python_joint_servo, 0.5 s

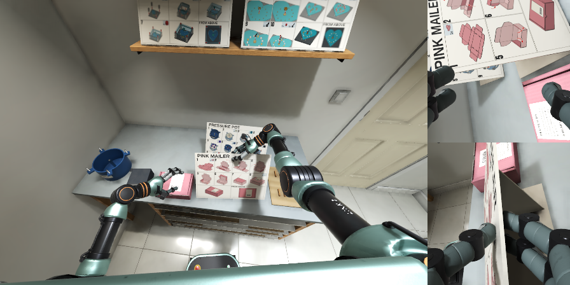R joints 46 8 33 53 -96 7, 592 -139 1047, -15 76 -63, 93 -10 -34, 0, tips 0 -10 145, 12 8 146, -12 5 146. L joints -13 18 109 62 -59 -46, 470 158 1045, 51 -66 -56, -49 31 -81, 80, tips 0 49 145, 12 -48 147, -12 -48 147. Torso joints 931. Base. Head -3 48. Camera 133 -4 1690, 67 -3 -75, -5 -100 0
right.servo_j([0.810, 0.133, 0.574, 0.933, -1.684, 0.121])
right.gripper.move(0.000)
right.move_thumb(0.000, -0.010, 0.145)
right.move_index(0.012, 0.008, 0.146)
right.move_middle(-0.012, 0.005, 0.146)
left.servo_j([-0.221, 0.309, 1.900, 1.088, -1.030, -0.811])
left.gripper.move(0.080)
left.move_thumb(0.000, 0.049, 0.145)
left.move_index(0.012, -0.048, 0.147)
left.move_middle(-0.012, -0.048, 0.147)
torso.move(0.931)
base.move(0.000, 0.000, 0.000)
head.move(-0.051, 0.839)

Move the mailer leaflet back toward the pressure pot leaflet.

right.servo_j([0.808, 0.132, 0.577, 0.933, -1.684, 0.121])
right.gripper.move(0.045)
right.move_thumb(0.000, -0.034, 0.146)
right.move_index(0.012, 0.036, 0.146)
right.move_middle(-0.012, 0.035, 0.146)
left.gripper.move(0.081)
left.move_index(0.012, -0.049, 0.147)
